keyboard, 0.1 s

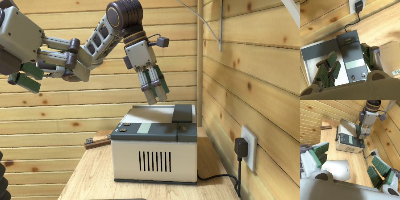R -168 69 479, 42 61 67, 90 -22 -37, 112. L 16 160 691, 35 94 -5, -15 0 -99, 70. Camera 414, -1 25 97, 100 4 0

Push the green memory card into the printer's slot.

L> a8 r4 w1
